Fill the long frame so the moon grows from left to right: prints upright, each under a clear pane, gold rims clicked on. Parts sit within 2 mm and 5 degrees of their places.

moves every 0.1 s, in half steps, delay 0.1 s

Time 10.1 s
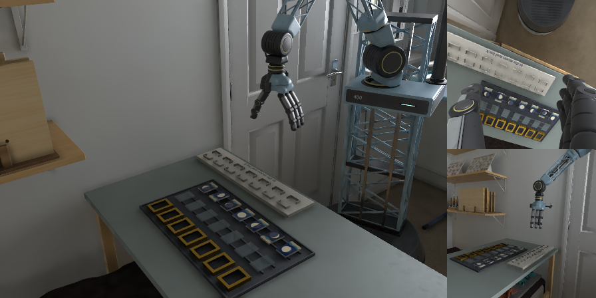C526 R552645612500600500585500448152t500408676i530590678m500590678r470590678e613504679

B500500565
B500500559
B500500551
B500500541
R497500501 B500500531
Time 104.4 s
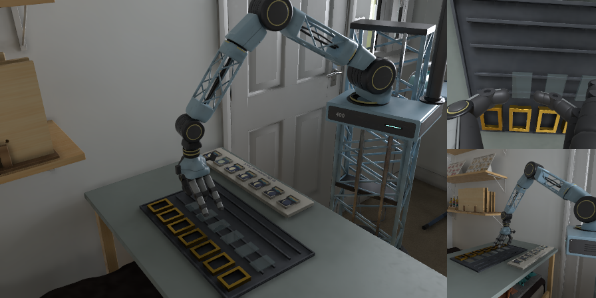C526 R470705579500600500556500417042t500466658i530625657m500532660r470624657e539549611

R500538500
R500540500
R500526500
R502512501
R502508501
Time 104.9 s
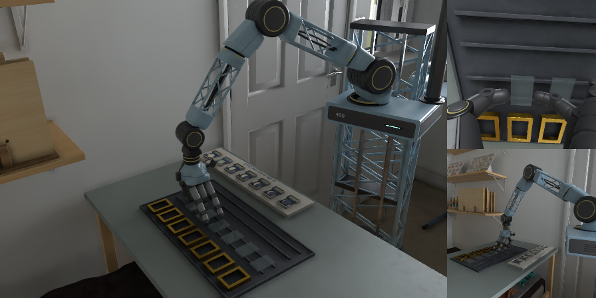C526 R470712579500600500556500417042t500466658i530625657m500532660r470624657e537554610

R500504500
hold
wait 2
Rt500504500m500496499
Rt500506500m500495499
Rm500495500
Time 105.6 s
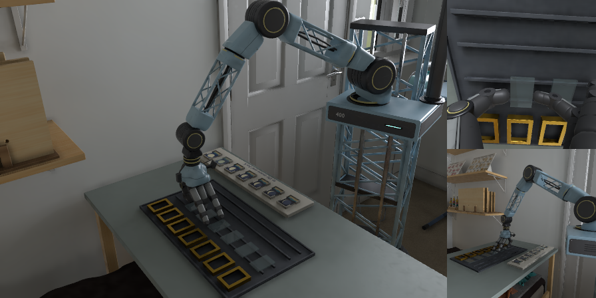C526 R470713579500600500556500417038t500468658i530625657m500529660r470624657e536554610

Rt500504500m500495500
Rt500499500i500499501m500498500r500499501
Ri500496503m500498499r500497503
Rt500500499i500496504r500496504
Rt500502499i500496504m500498499r500495504
R500498500i500495504r500494505
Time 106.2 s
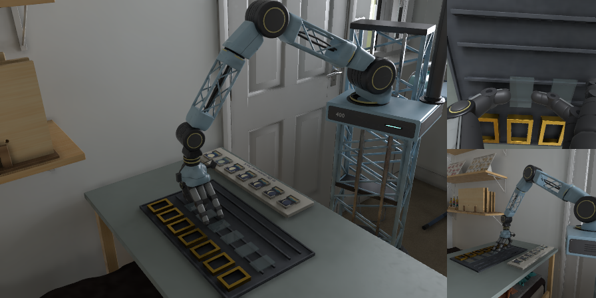C526 R470713579500600500556500417036t500469658i530621660m500528660r470622660e536554610

Ri500498502
R500494500
R500492500r500498501
R502478510
R505454530498500499500
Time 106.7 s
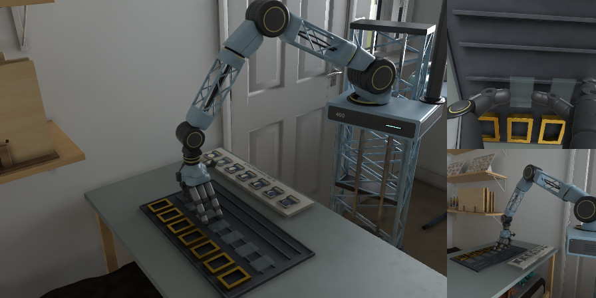C526 R470711580500600500556500417036t500469658i530618663m500528660r470616664e537552611

R508438560
R512440593496500500500
R517456614
R518470625496498500500
R518482630496498500500
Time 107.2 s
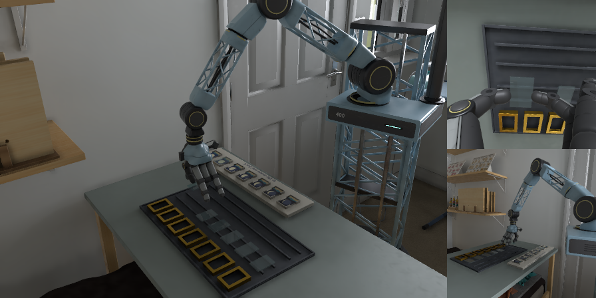C526 R472699597499600498556499417036t500469658i530618663m500528660r470615664e541540625

R519492632495500497500e507478593
R520500631495500497500e506484590
R518500630e506488595
R518500630496500500500e510492597
R518500630496500500500e514494597
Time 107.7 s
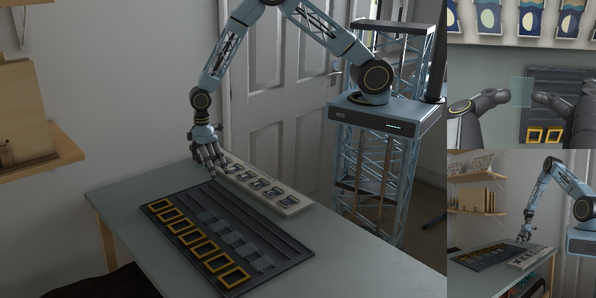C526 R477697635500600493557495418036t500469658i530618663m500528660r470615664e544534655

R520502631496498500500e516500597
R518504630
R519510623496500498500
R515514608496500498500
R513520582
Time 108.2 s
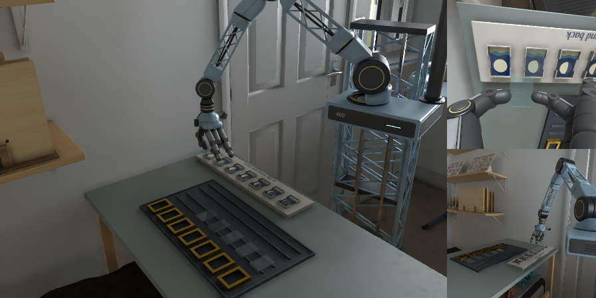C526 R482698668500599489558491419036t500469658i530618663m500528660r470615664e548535679

R507524553499500502500
R505524527499500502500
R501520512
R501514503
R501506498
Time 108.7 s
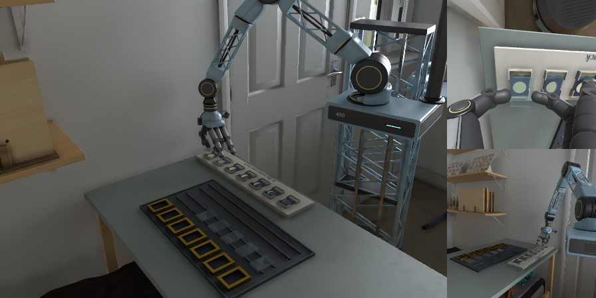C526 R483704679500599488558490419036t500469658i530618663m500528660r470615664e547539686

hold
hold
hold
hold
R500512500
R500524500
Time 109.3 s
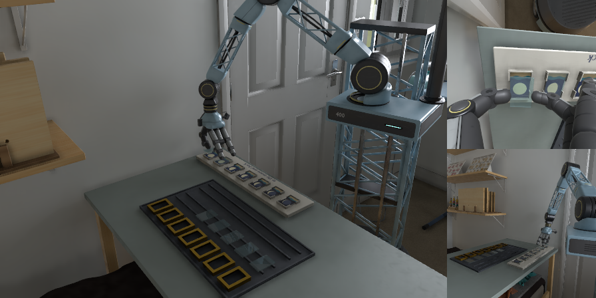C526 R483704678500599488558491419036t500469658i530618663m500528660r470615664e547539686

R500526500
R502516501
R503506504
R504502506
R503502504504500496500
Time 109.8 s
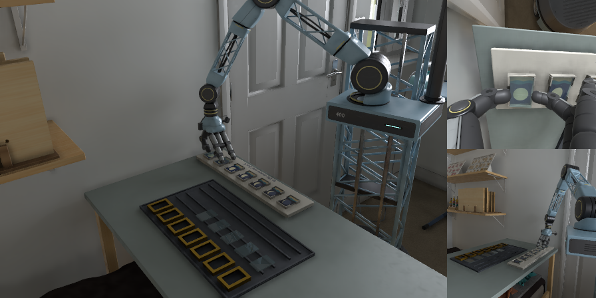C526 R483709679500599488558491419036t500469658i530618663m500528660r470615664e545543687

R500504500511500492500
R498506495512500495500
R499504497508500497500
R502502501504500500500
hold
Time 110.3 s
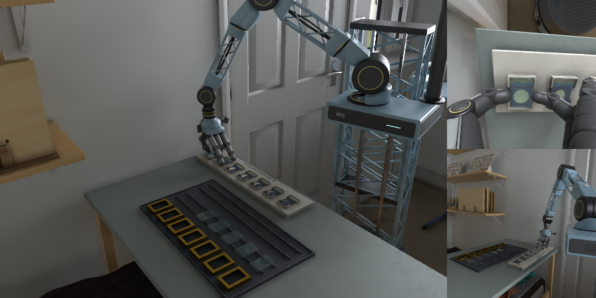C526 R484710679503600495558494419036t500469658i530618663m500528660r470615664e542543679

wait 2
Rt500501500m500499500
R501498498
R500490500t500499500i500501500m500501500
R500480496i500501500
R499466479t500498500m500502500
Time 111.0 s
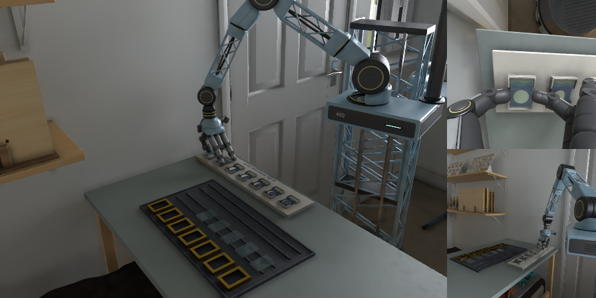C526 R484709679503600495558494419036t500469658i530618663m500529660r470615664e543541679

R497458456t500497500i500503498m500503500r500504497
R496458422i500503497r500507495
R497464394502502501500i500504496r500507495
R495474375i500504496r500505496e500476406
R496482369502500501500r500503498e497484403
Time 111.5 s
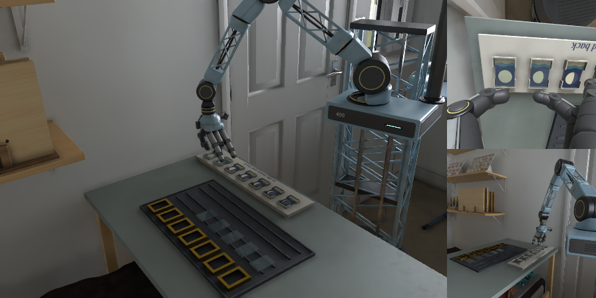C526 R483699661502600496557495418042t500466658i530622659m500532660r470622659e545534663

R495492366502500501500e495492406
R495496366502500501500i500501499e495500411
R495500366502500501500
R495500366502500501500r500502498
R494500368
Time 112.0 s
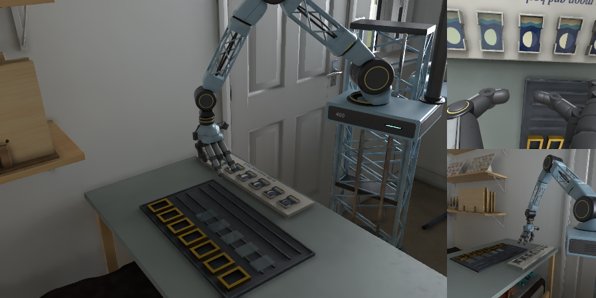C526 R482698629502600498557497418042t500466658i530624657m500532660r470623659e545533644

R497500367
R497500367502500501500
R497500367
R494502365501500503500
R494508369
